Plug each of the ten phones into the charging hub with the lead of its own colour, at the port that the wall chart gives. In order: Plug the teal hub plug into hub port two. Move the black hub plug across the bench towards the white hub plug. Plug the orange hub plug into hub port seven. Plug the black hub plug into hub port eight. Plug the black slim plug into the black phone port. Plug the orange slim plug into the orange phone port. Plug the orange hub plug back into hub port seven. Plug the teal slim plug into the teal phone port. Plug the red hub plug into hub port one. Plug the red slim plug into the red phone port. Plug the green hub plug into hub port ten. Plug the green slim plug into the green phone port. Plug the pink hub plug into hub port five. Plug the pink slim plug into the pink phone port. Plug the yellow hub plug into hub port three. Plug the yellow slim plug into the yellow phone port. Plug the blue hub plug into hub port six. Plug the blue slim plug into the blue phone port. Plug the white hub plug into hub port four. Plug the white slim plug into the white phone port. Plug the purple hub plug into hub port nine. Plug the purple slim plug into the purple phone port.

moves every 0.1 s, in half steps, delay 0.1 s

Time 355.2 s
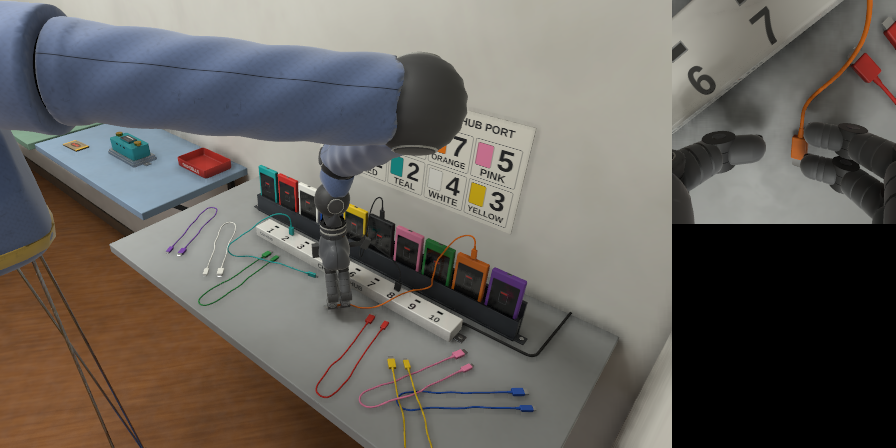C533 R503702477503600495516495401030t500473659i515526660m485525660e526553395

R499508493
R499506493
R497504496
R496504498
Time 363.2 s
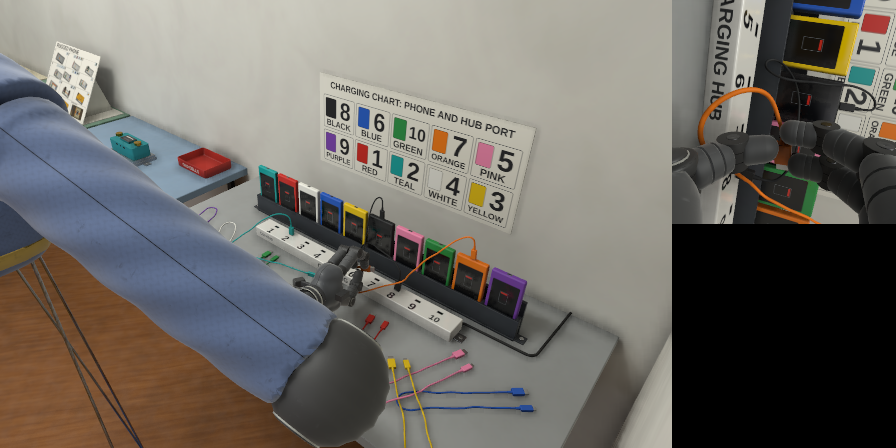C533 R519683482558517580509401514004t500484659i515506661m485514661e501601333

R510496508565520573500e485530506
R509496509564518574500e487524502
R511494509562516578500e489516499
R512496507559516579500e491510495
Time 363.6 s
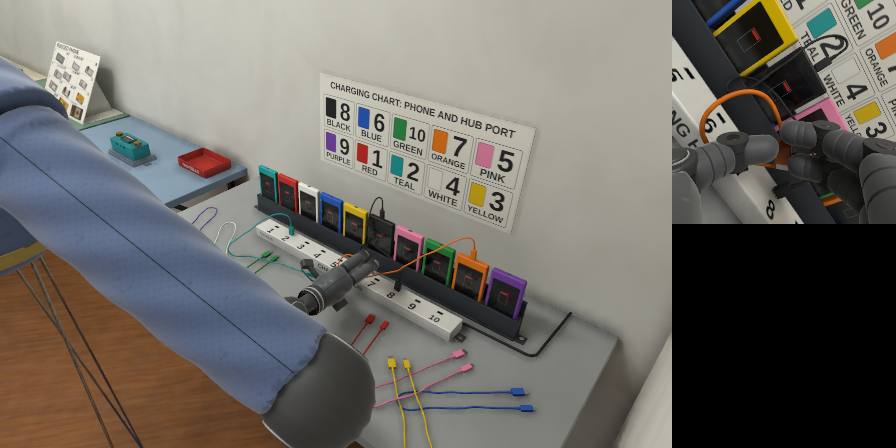C533 R521683483561511578557424467004t500484659i515506661m485514661e498608334

R513496509558518578500e495508497
R514496512554516571500e496508500
R517500514543514558500e496506503
R518504517533512543500e498508508
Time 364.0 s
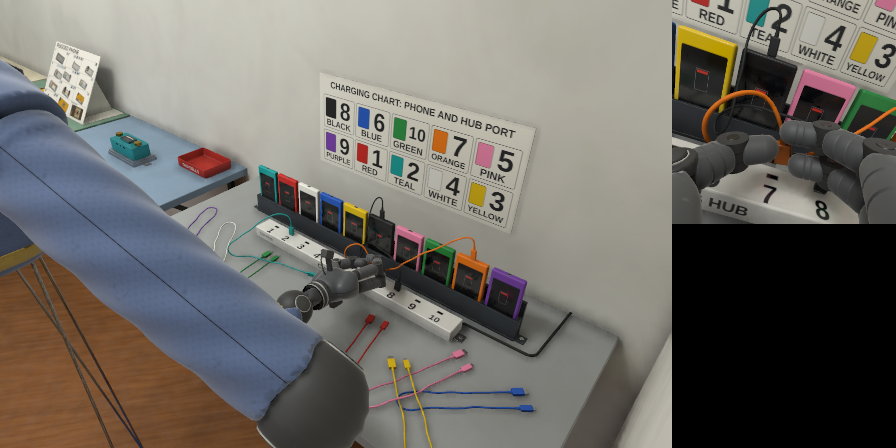C533 R525683485563513576577481439004t500484659i515506661m485514661e497610334

R518504517519508524500
R512508516
Ri500491494m500490495
Rt500510495i500492495m500492496
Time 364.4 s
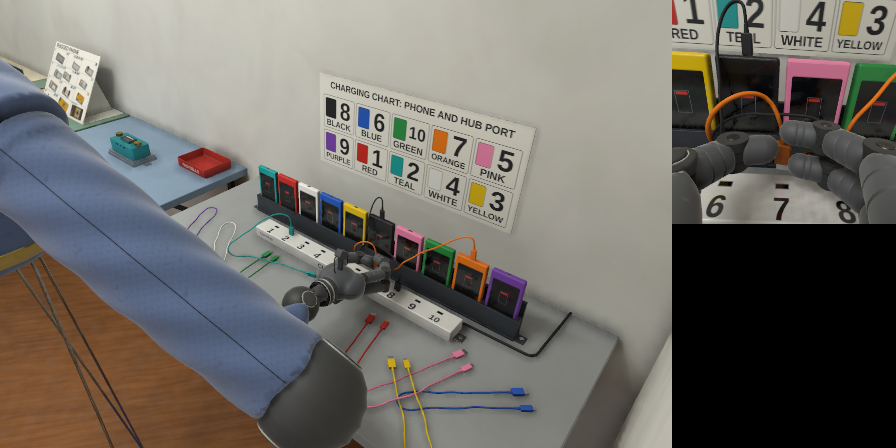C533 R529685489565515575576501435004t500484659i515506661m485514661e496612336

R498496499
hold
R498498499500498500500
R496500498498494504500
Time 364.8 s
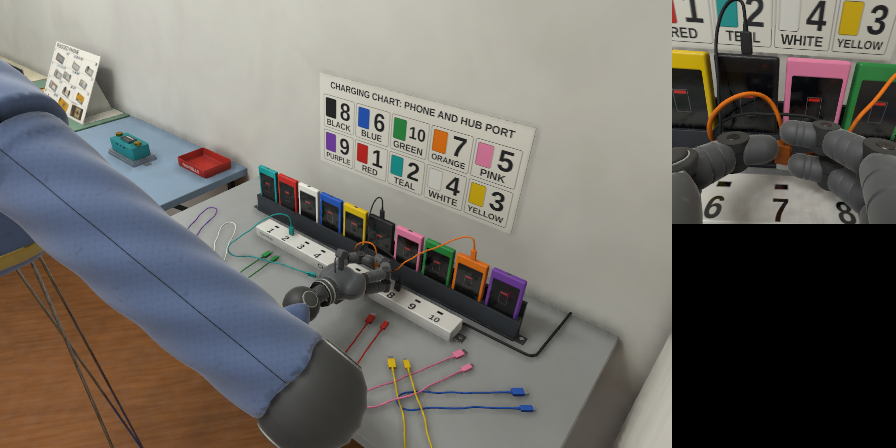C533 R529685489565515575576500435004t500484660i515506661m485515661e496612337

R497504496497490505500
R498506495498488508500
R497510494499488506500
R498508495497490505500t500511494m500490496
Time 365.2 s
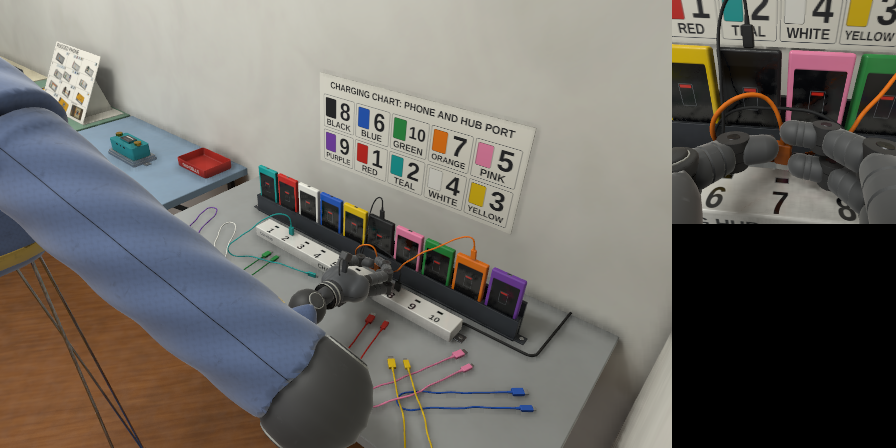C533 R529687488559518579580503440004t500484660i515506661m485515661e498608334

R496508498t500510494m500491496
R497508501499496502500
R496508503
R499502502
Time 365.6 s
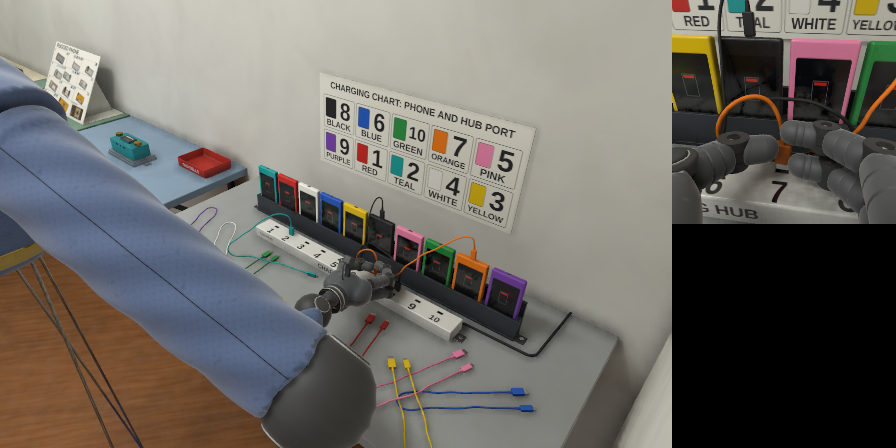C533 R529689487555520581582504443004t500484660i515506661m485515661e498606332

R499500502
R499502502
hold
R499500502
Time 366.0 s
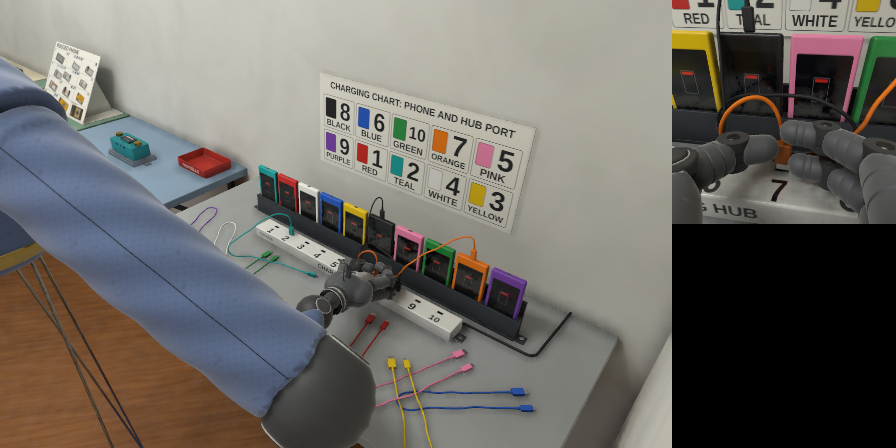C533 R529690488555520581582504443004t500484660i515506661m485515661e498606333

R499500502
R498500504
R498500504
R499500502
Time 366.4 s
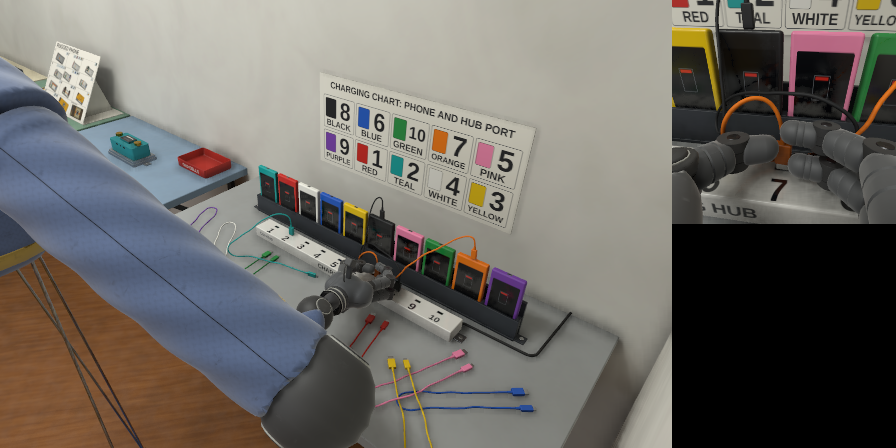C533 R529691488555520581582504443004t500484660i515506661m485515661e498607333

R497496501t500511493i500491494m500490495
Rt500512493i500490494
hold
hold
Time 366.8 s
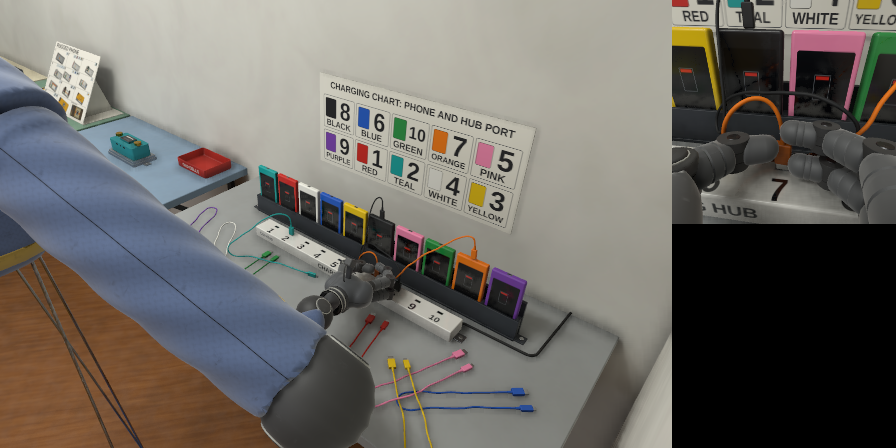C533 R529691488555520581582504443004t500484660i515506661m485515661e498607333

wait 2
R499498502t500514492i500489493m500488494
R499504502t500517489i500486491m500485492
R499512502t500519488i500485490m500484491
R499518502t500521486i500483488m500482490
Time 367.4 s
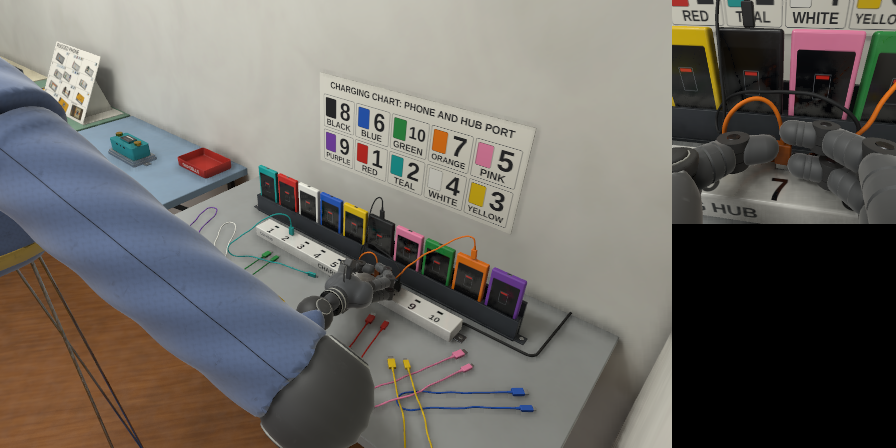C533 R529691488555520581582504443004t500484660i515506662m485515661e498607333

R498524499t500523485i500481487m500480489
R497520501496500500500t500524484i500480486m500479488
R496514503490500497500
R496514503486500497500
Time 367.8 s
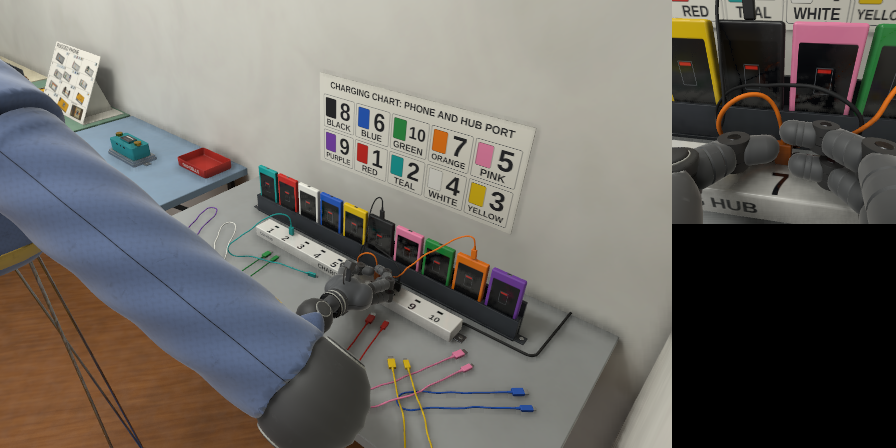C533 R529693488555521581582503444003t500484660i515506662m485515661e498608334

R496516503486500497500
R496518500
R496518495
hold
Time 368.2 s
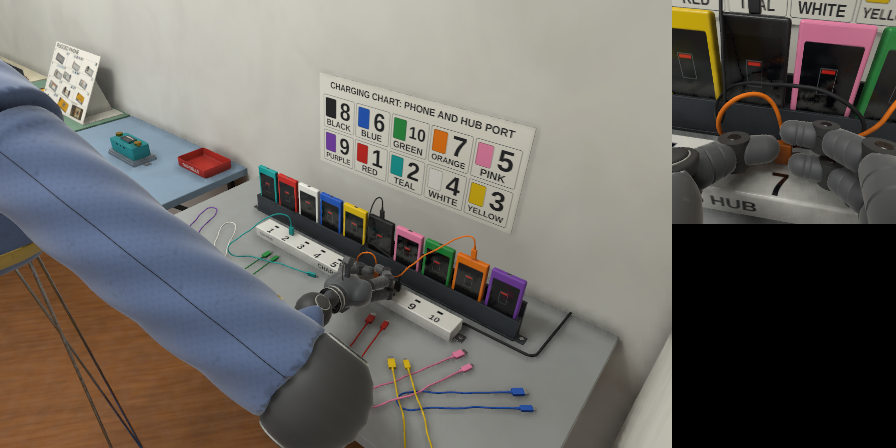C533 R529693489555525580582498443003t500484660i515506662m485515662e498607334

hold
R496508498i500481486
R496500498t500516489i500489491m500486491
R496498498t500504496i500504496m500497496
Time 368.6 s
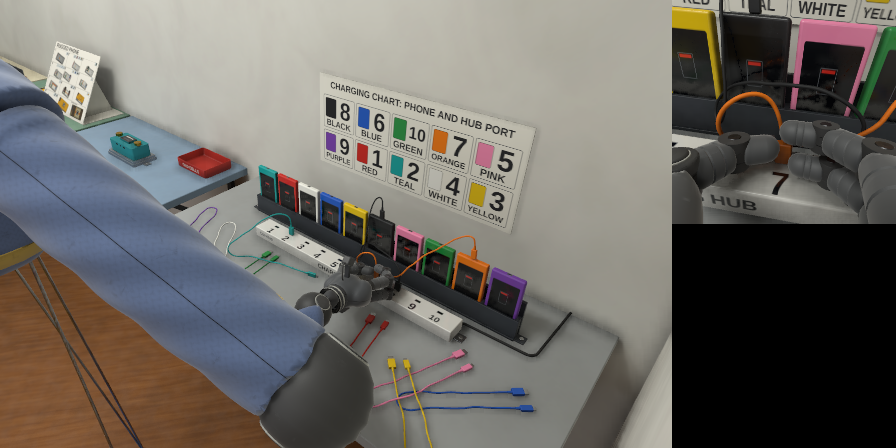C533 R529693489555525580582498443003t500484660i515506662m485515662e498607334

Rt500495499i500513498m500504498
R496498498498500499500t500494500i500514499m500505499
R496496498t500493500i500512500m500506499
Rt500497500i500505501m500503500
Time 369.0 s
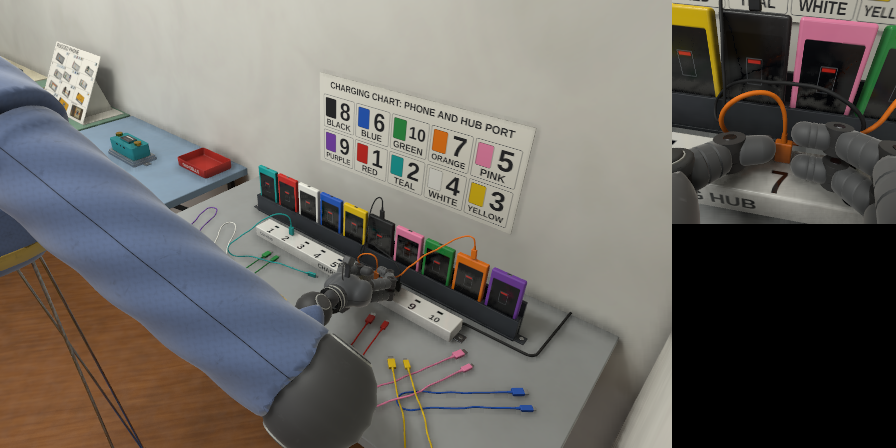C533 R529693488555526579583498444015t500480659i515517660m485518660e498606333

Ri500501500
Rt500501500
Ri500499500
R496496498t500496500i500504500m500504500
R488492489t500487501i500512500m500512500
R475484475t500483505i500520510m500520510
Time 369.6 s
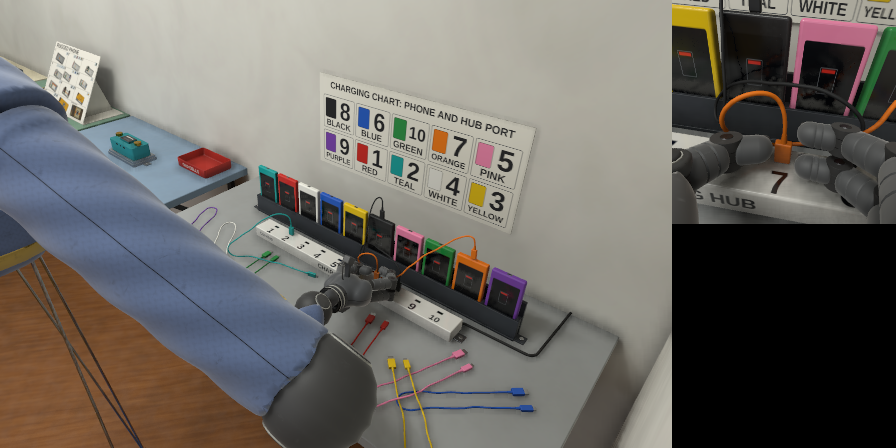C533 R529693488555526579583497444020t500478659i515521660m485521660e498606333

R448472462t500481515i500521518m500521518e496478466
R427460458495496497500t500484516
R415458476476486482500i500508509m500508509
R418460500453474465500
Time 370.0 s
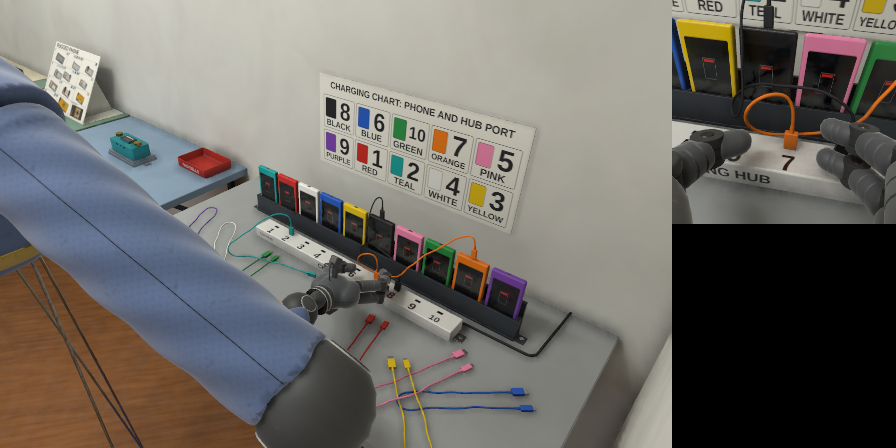C533 R520688481554527579583496444065t500456672i515544676m485544676e498602327

R429468520441464454500m500501501e523450495
R446476527436456451500e529444505
R456482530438450452500e532440508
R458482530439446453500i500500499
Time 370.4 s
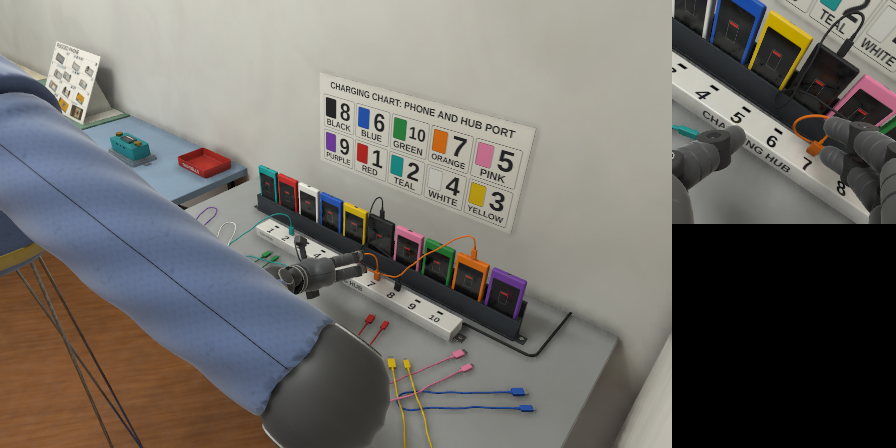C533 R505682483547542578585454474072t500452676i515547679m485547678e501594325

R460484531442442452500
R464486533446438454500
R465488533449434456500
R467490534450430459500e538454551
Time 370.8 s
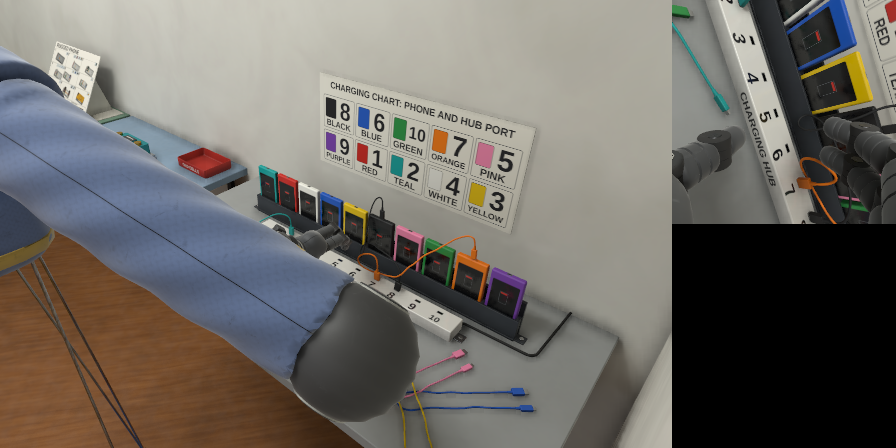C533 R497680490534559573563428529072t500452676i515547678m485547678e507585330

R466492536453426460500e541456562
R467492539460424462500e541458575
R467496539462422465500
R468496542466420467500
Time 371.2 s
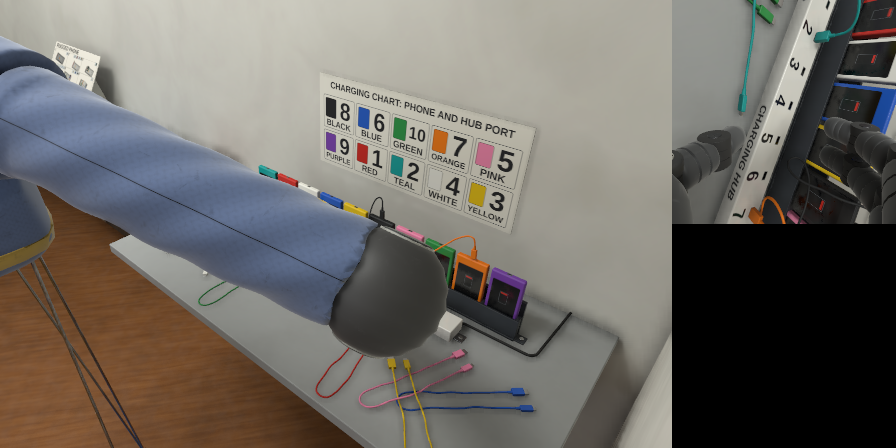C533 R490679497518573566514432572072t500452676i515547678m485547678e515577342

R465502542469416469500
R464506544474414472500e527474600
R462514548480416475500e524476605
R461524549484422480500
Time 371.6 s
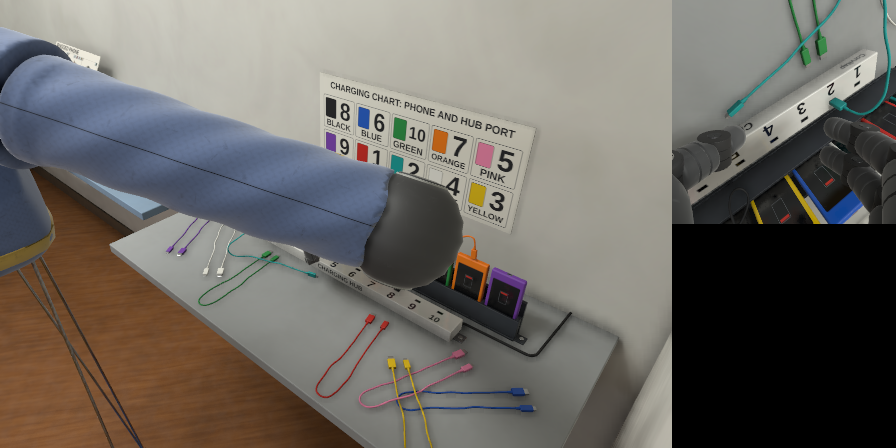C533 R482680505500583555454451574072t500452676i515547678m485547678e521572361

R464540544489446487500
R473548533493470492500
R481542517
R490526506
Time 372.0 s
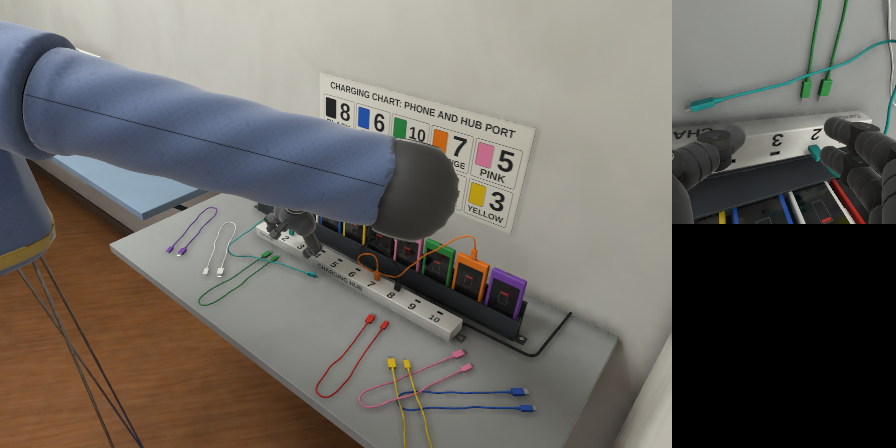C533 R476689514488588546423463552072t500452676i515547678m485547678e523573379

R496510500500500500500
hold
R497498501
hold
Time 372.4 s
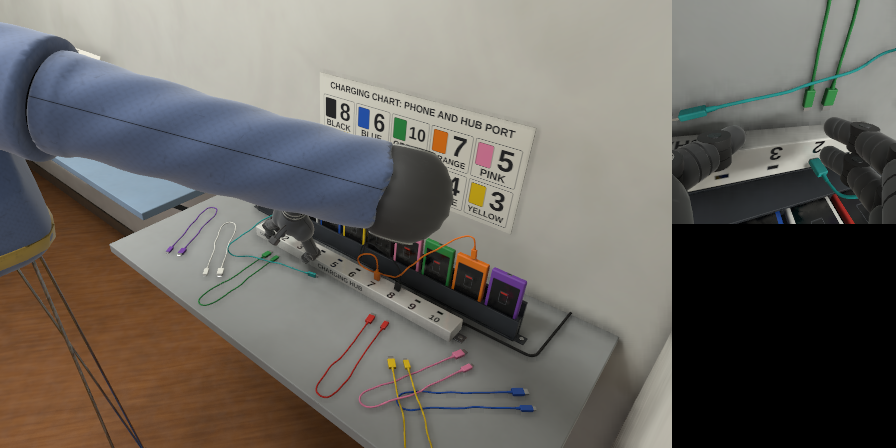C533 R475692514488588545422463551072t500452676i515547678m485547678e523576381

R497500501
R497504501
R497512501502502501500
R497518501
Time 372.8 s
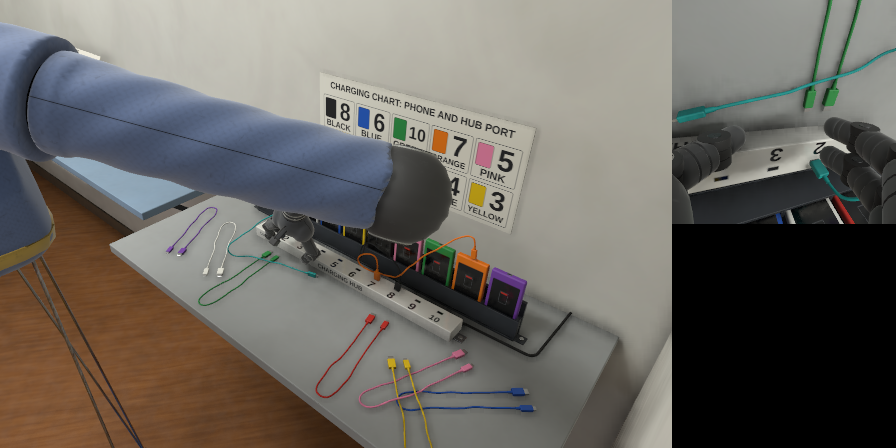C533 R474693515488588545422463551072t500452676i515547678m485547678e522576381

R497520501
R496514498
R494510490e499500493
R489504478
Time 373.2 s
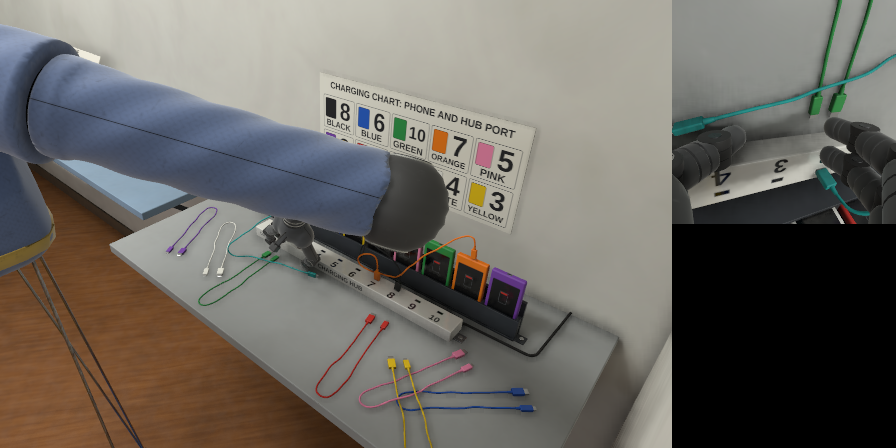C533 R474697514488588546423462552072t500453676i515547678m485547678e522579381

R486502467
R483502456t500497501
R477502451
R472502448t500496501
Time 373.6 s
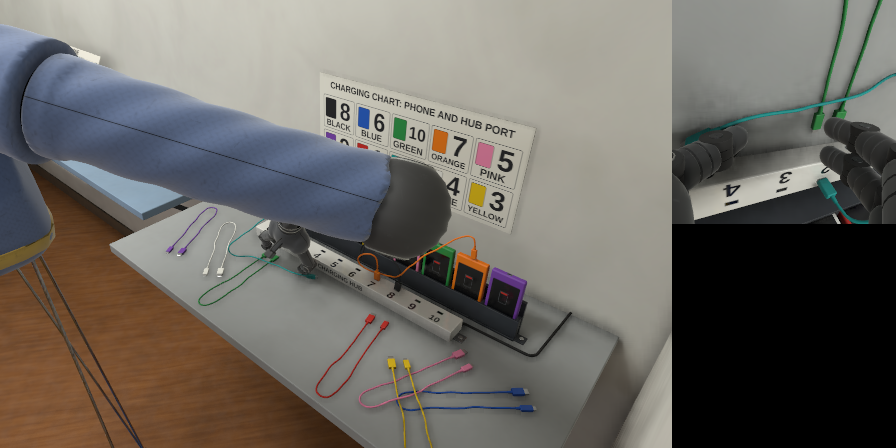C533 R472697508488588546423463551070t500454676i515547678m485547678e522578376

R466502449
R465502451t500495501e495498463
R463502452t500495501
R459502454t500495501
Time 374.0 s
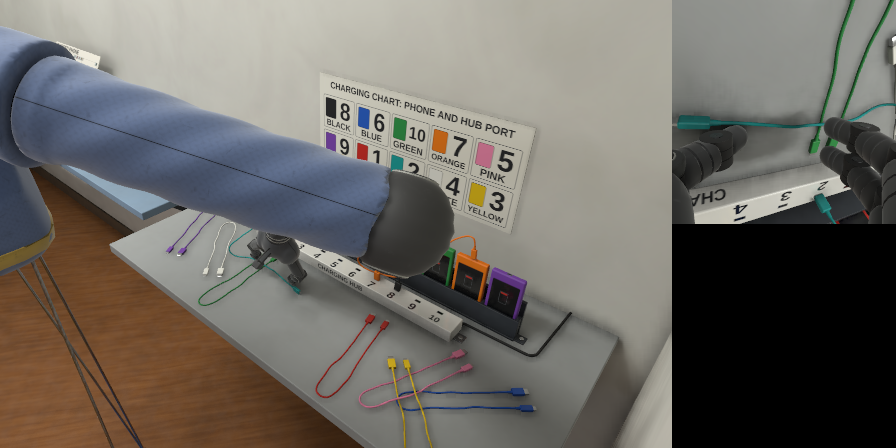C533 R466697498489588546423463551071t500453676i515547678m485547678e521578368

R456504455t500495501
R453504458
R449504460
R450504463e492508477
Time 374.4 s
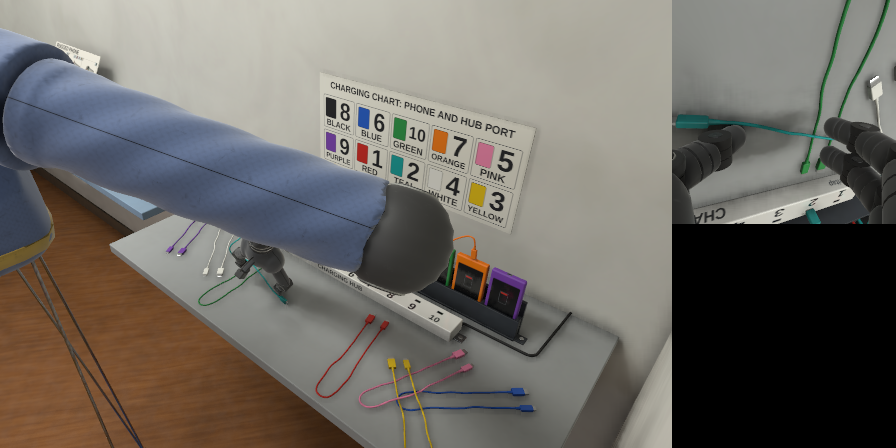C533 R458697489489588546422463551072t500452677i515547678m485547678e519579362

R448506467t500496500e493508480
R446506470e494510483
R442506473
R439506473
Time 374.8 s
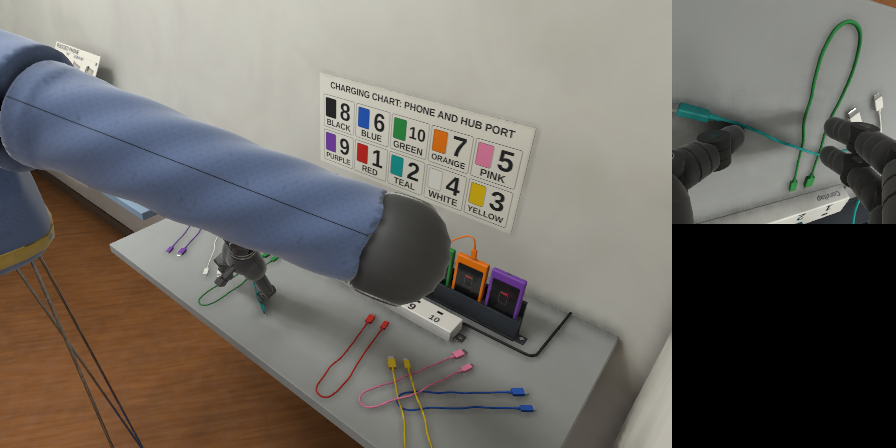C533 R449697483489588546422464551073t500451677i515547678m485547678e518580359

R442502477
R455488482
R472470489t500498501
R486458497t500501500
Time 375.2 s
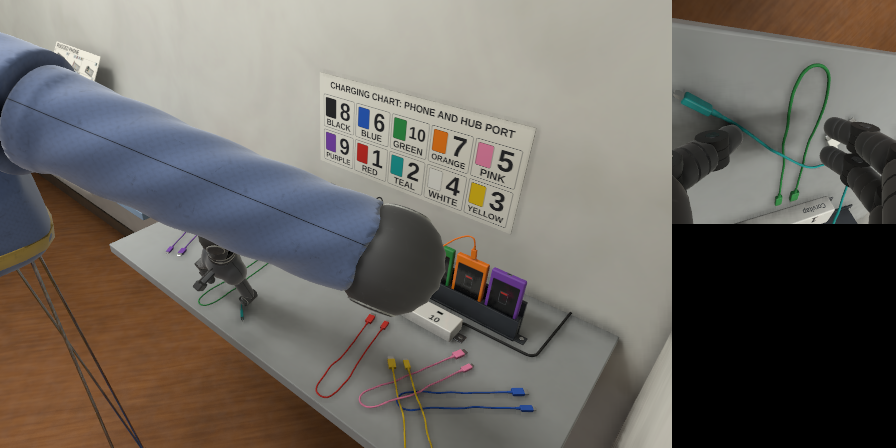C533 R439695479489588546423463552076t500449677i515547678m485547678e517583359

R493458501t500503500
R497474501
hold
R496498500
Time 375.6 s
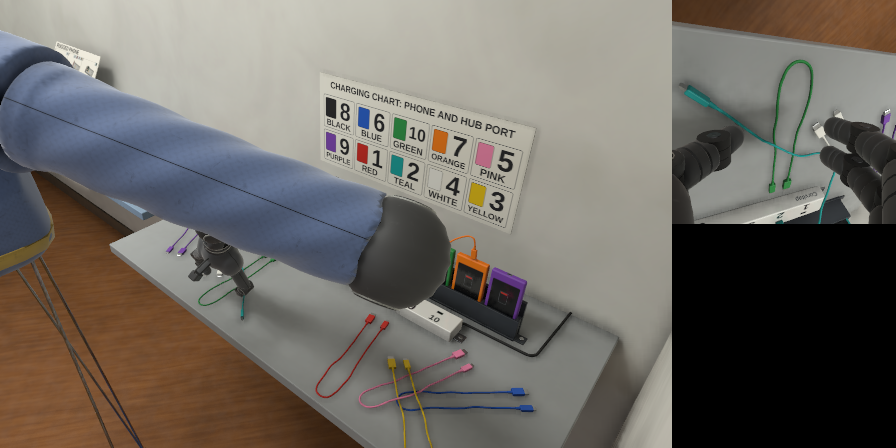C533 R438689478488588546423462552073t500451677i515547678m485547678e518580358

hold
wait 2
R500490500497498501500t500507491i500491487m500492487e507482499
R505482498496492503500t500511486i500487482m500488482
R511484497495464493500t500512483i500489485m500489484
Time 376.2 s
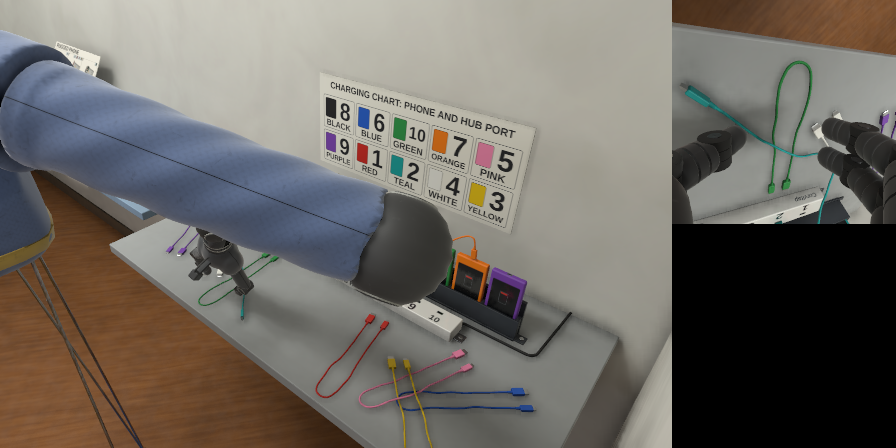C533 R439688478487588545423462551063t500456673i515540671m485541672e519579359

R513494493496434482500t500510489i500490493m500490492
R515498494498414474500i500490498m500489497e515464527
R513500493501406473500i500487499m500489499e514466533
R511500492504402472500t500503500i500489500m500489500e513468535
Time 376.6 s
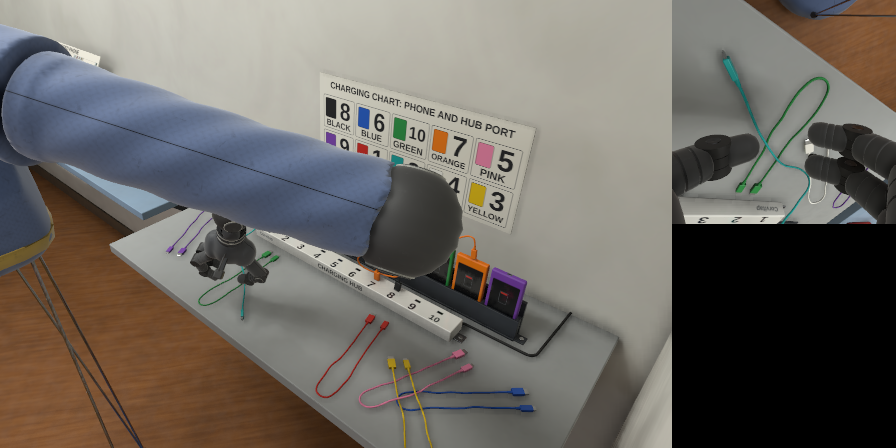C533 R441687477479591536404475508036t500468659i515527660m485527660e521573362

R510500490507400472500t500505500i500495500m500495500e512470532
R508498490510400474500t500507500i500496500m500495500e510470531
R508498490509400475500t500501500i500499500m500499500
R509498491510400478500t500505498i500494498m500495498
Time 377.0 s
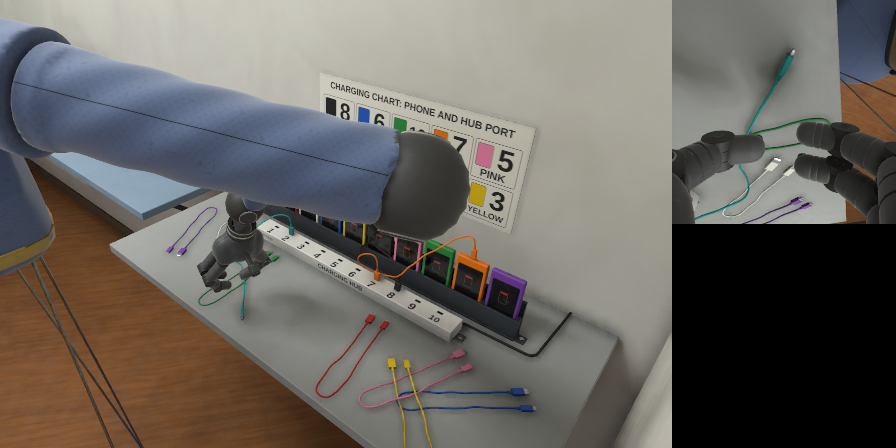C533 R444688474475593525420494440023t500473659i515519660m485520660e524567370

R505498491510400478500t500503500i500499500m500499500
R505496491512400479500t500506500e507472541
R506496489512398479500t500505501
R506496489511398481500t500507497i500495498m500495498
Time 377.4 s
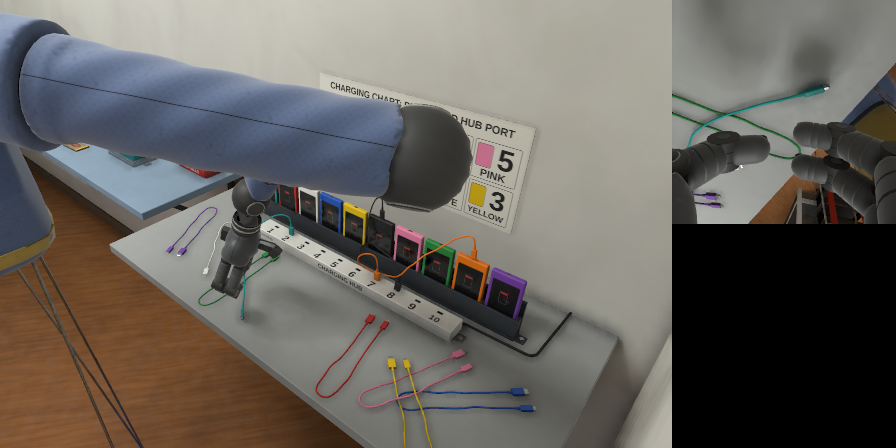C533 R446687472475596515480510402017t500478658i515517660m485518660e525562378

R504496489510398482500t500502500i500501500m500500501e506476540
R504494489509398487500e504472543
R505494487509398489500m500503501e503472540
R502494488507398488500e503476545
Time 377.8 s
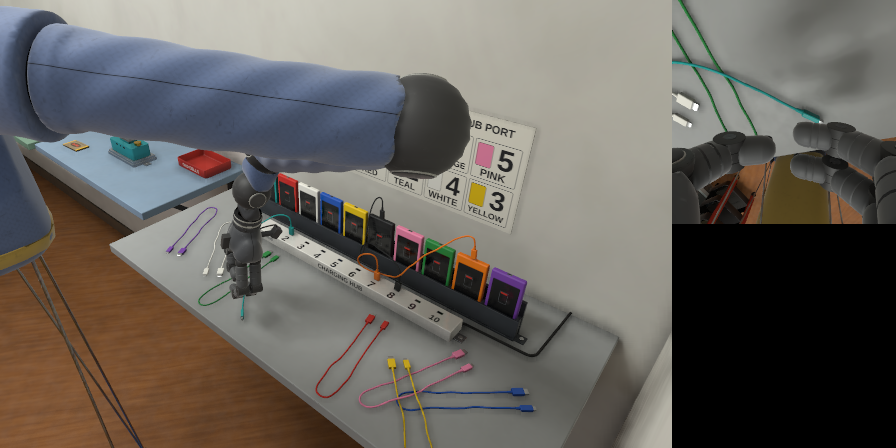C533 R448687469478597505552517416013t500481658i515517660m485517660e526557387

R503492486507398488500e499472552
R502494485503400490500
R504494484501404489500
R503496481499420490500
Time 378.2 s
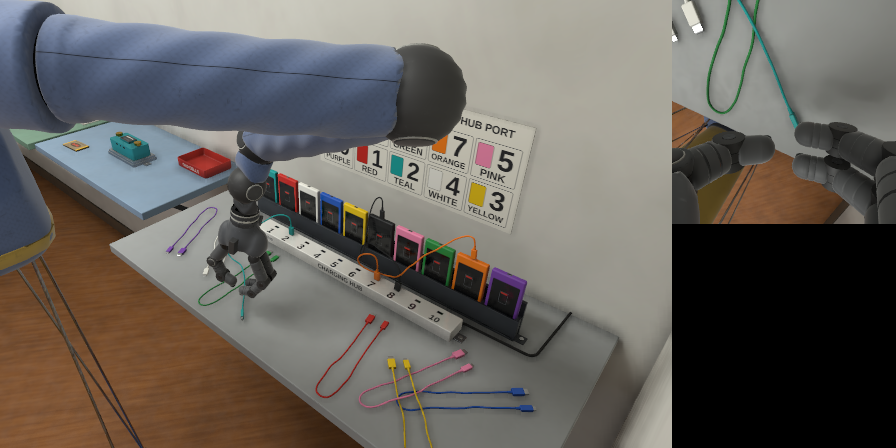C533 R449686466485599496596514474015t500481659i515518660m485518660e526551398

R503498479497440489500
R502506480496464491500
R498514487498484495500e497500519
Re498504504
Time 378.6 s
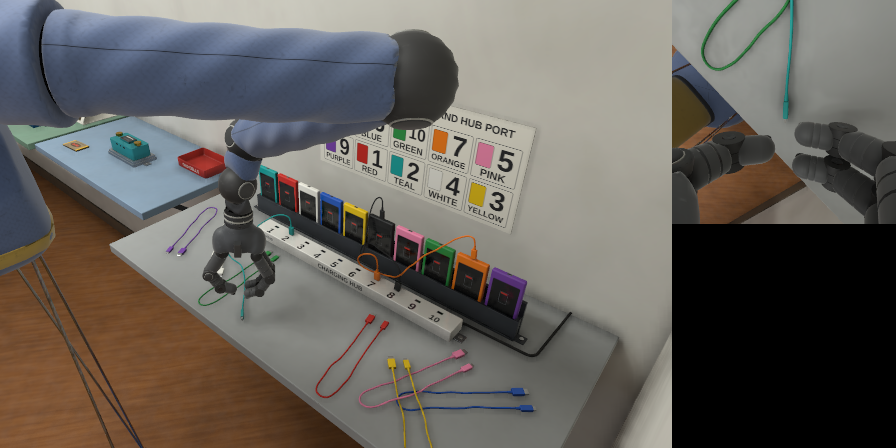C533 R450687462493599491599508511015t500481659i515518660m485518660e526549406

R498502499
R498498499500500500500
hold
hold
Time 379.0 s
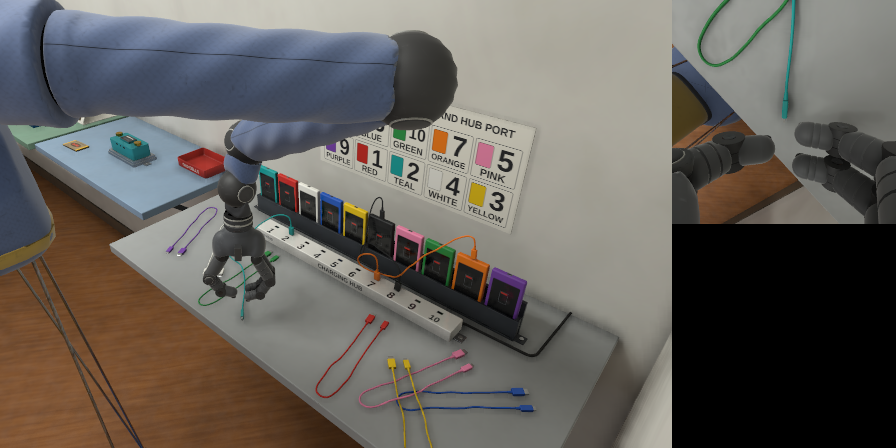C533 R450688461494599491599507512015t500481659i515518660m485518660e525549407

R493506508496500495500
R491518513493498492500
R488534521491498488500
R488546525490498485500
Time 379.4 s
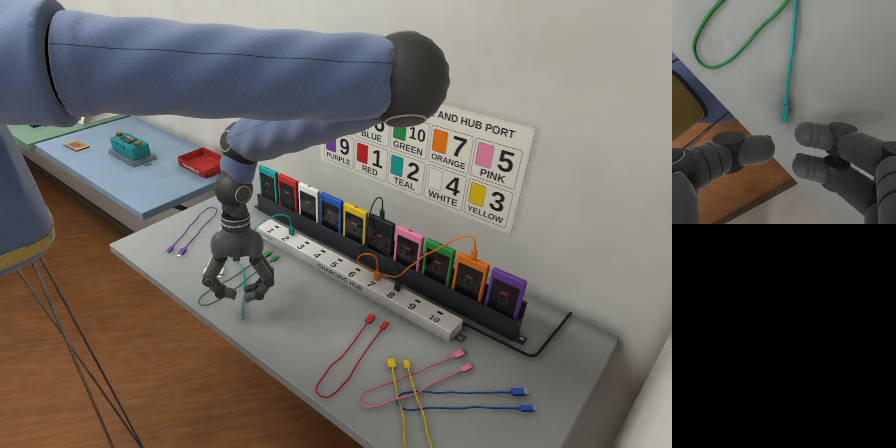C533 R450691463497599488599504513015t500481659i515518660m485518660e524551413

R489548519491498488500
R491542511493498492500
R496528503
R496518500
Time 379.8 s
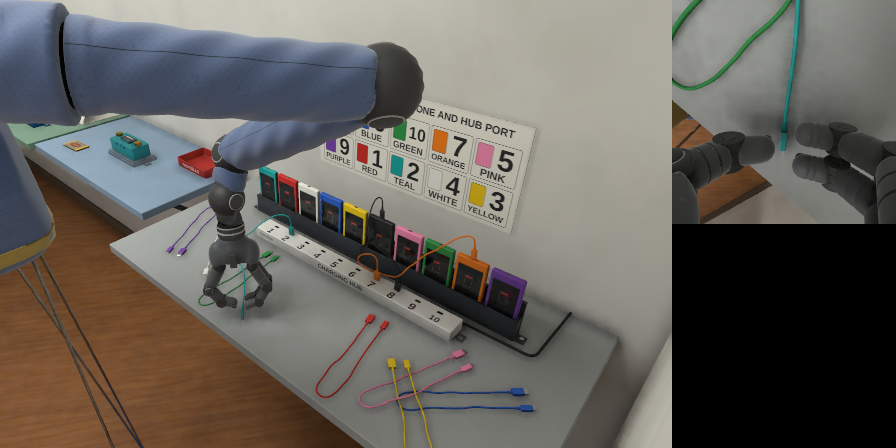C533 R448701466505598481599498514015t500481659i515518660m485518660e519558429

R498506499
hold
hold
hold
R496500503
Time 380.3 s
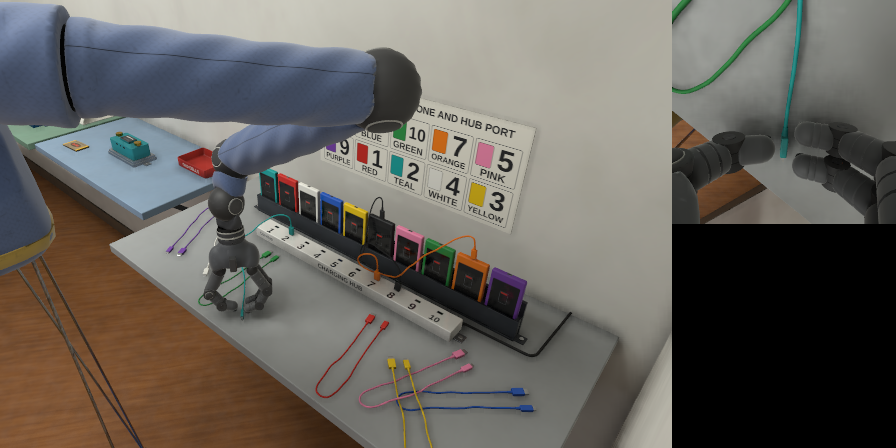C533 R449703466505598482599498514015t500481659i515518660m485518660e519560430

R498502504501502498500
R498504504
R497506501
R497506501
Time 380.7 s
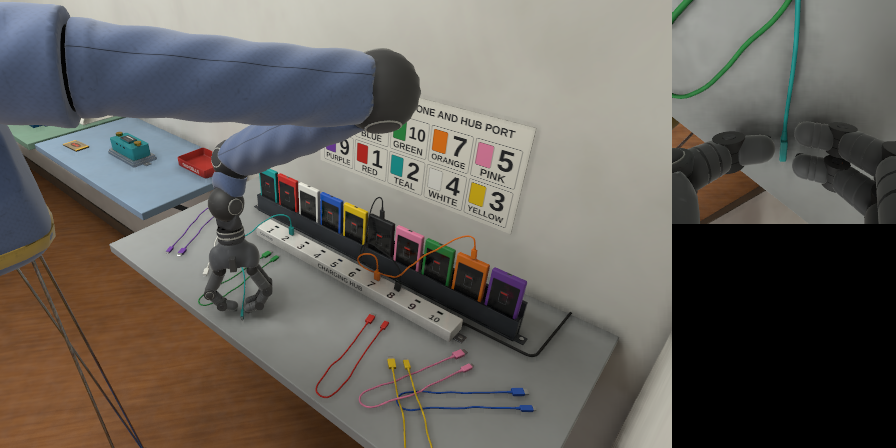C533 R449703467505598482599497513015t500481659i515518660m485518660e518561431

R497506501
R497504501
hold
hold
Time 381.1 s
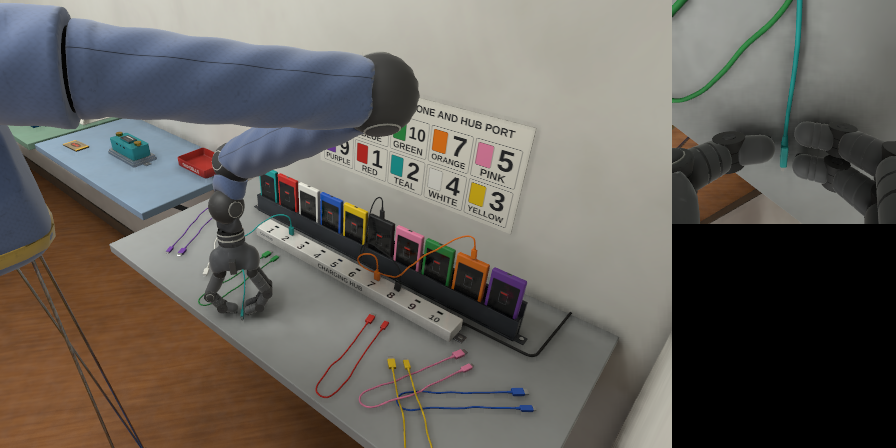C533 R448705467505598482599497513015t500481659i515518660m485518660e518562431

hold
Rt500506500i500495500m500495500
hold
Rm500495500
Rt500504500i500495500m500495500
